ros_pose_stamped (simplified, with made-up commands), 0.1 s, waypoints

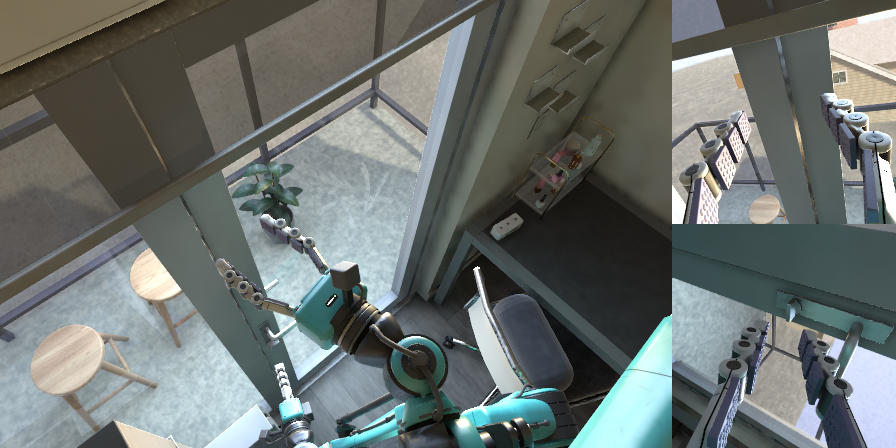R 446 268 815, 89 -15 -44, 43 -8 90, 32. L 423 235 1552, 93 38 0, 38 -93 0, 70. Camera 117 274 2088, 45 -25 -86, -50 -87 -1
right_pose: {position: {x: 0.4463, y: 0.2679, z: 0.8150}, orientation: {x: 0.650, y: 0.544, z: 0.343, w: 0.405}}
right_gripper: {position: 0.0317}
left_pose: {position: {x: 0.4231, y: 0.2345, z: 1.5521}, orientation: {x: -0.693, y: -0.136, z: -0.695, w: 0.136}}
left_gripper: {position: 0.0702}

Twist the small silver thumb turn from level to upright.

right_pose: {position: {x: 0.4915, y: 0.2561, z: 0.7988}, orientation: {x: 0.617, y: 0.551, z: 0.375, w: 0.417}}
right_gripper: {position: 0.0277}
left_pose: {position: {x: 0.4231, y: 0.2346, z: 1.5522}, orientation: {x: -0.696, y: -0.135, z: -0.692, w: 0.135}}
left_gripper: {position: 0.0711}
